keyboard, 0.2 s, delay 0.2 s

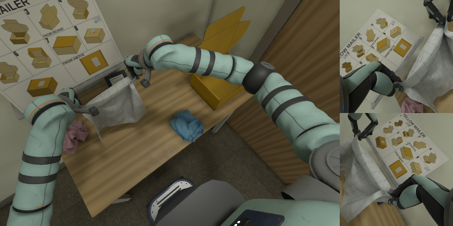R -109 522 390, -7 100 5, -83 -9 56, 0, tips 13 30 105, 18 41 105, 4 43 107. L -282 522 264, -4 100 9, 41 10 -91, 0, tips 10 -33 104, 18 -40 105, 3 -42 105. Base. Camera 897, 3 91 42, 100 -3 0

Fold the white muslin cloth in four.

R> a9 f3 w10 j1 L> a8 f3 w11 i1
